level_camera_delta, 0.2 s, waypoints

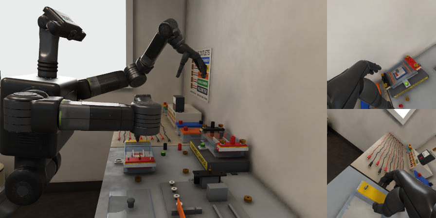R -117 362 1133, -3 100 6, -13 -6 99, 46, tips 15 16 125, 24 77 125, 7 77 126, -10 40 66, -21 39 60. L 123 56 1074, 0 100 0, -99 0 -13, 96, tips 15 12 123, 21 -106 124, 4 -106 125, -13 -107 122, -28 -104 102. Base. Camera 442, 0 19 98, 100 -3 0

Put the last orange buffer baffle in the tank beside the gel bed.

R508483475500508500488t500509500i500491500m500491500r500500500l500500500 L500500500500500500500 B500500500
